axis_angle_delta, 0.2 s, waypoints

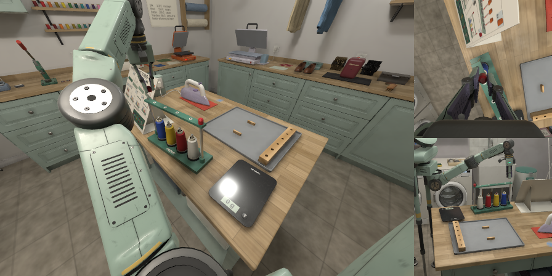R 854 -46 1155, 10 0 -99, 7 -100 1, 16. Base. Head -24 40. Camera 234 -34 1356, 70 -31 -64, -40 -91 0

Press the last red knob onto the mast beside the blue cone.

position: 0.8 1.6 -1.7; rotation: 0.05 -0.02 -1.00 8.5; gripper: 0.0
head: 0.1 0.0
